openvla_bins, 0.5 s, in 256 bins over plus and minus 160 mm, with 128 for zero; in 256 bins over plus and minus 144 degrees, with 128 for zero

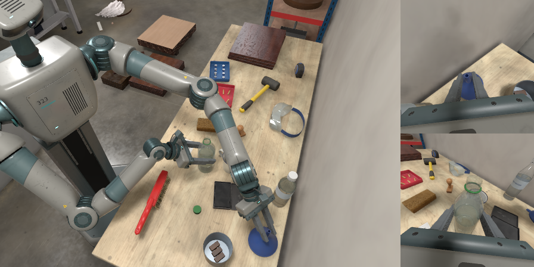R 36 86 1137, 79 10 61, 34 74 -57, 70. L 241 355 940, 39 88 28, -80 48 -37, 28. Camera 1056, 0 -61 -79

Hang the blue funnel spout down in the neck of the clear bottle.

128 128 128 128 128 128 255 128 127 128 128 128 128 36
